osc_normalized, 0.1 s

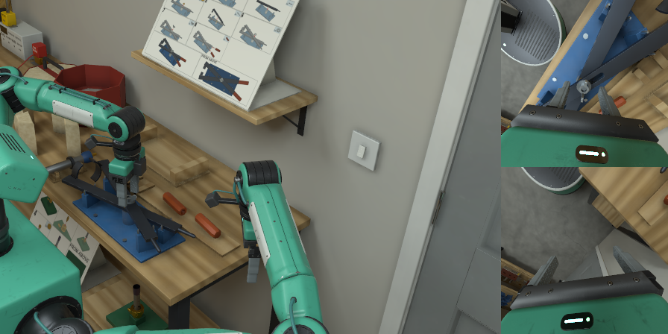R 501 -250 958, -1 1 -100, 64 77 0, 110. L 468 163 913, 0 0 -100, 87 49 0, 56. Base. Camera -256 -941 1830, 62 58 -53, 72 -69 8

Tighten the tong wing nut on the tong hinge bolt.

[0.000, 0.000, 0.000, 0.000, 0.000, 0.000, -1.00, -0.002, -0.004, -0.002, 0.001, 0.000, 0.028, 0.63, 0.000, 0.000, 0.000]
